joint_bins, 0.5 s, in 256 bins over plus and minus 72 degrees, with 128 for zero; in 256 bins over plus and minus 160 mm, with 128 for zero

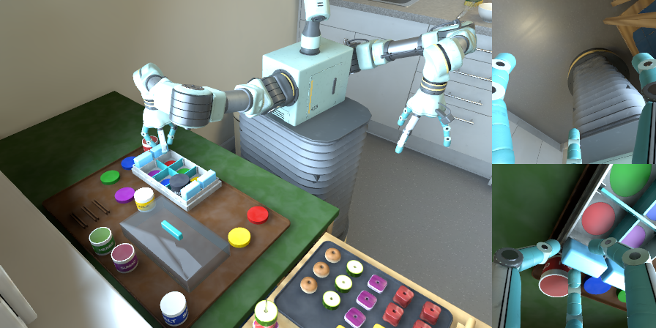R joints 137 60 45 125 43 96 39, -136 -520 842, 0 -1 -100, 17 -99 1, 42, tips 0 -28 147, 25 14 147, -26 15 147. L joints 115 11 -89 88 -106 119 -51, 452 -12 946, 0 0 -100, 0 -100 0, 142, tips 0 82 147, 71 -41 147, -71 -41 147. Torso joints 163. Base. Camera 800 -913 1547, -60 48 -63, 64 77 -2

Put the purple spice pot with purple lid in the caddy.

130 125 123 125 121 132 130 82 128 128 128 128 128 128 128 128 128 128 128 128 128 128 128 128 255 128 128 128 128 128 128 128 128 128 128 128 128 128
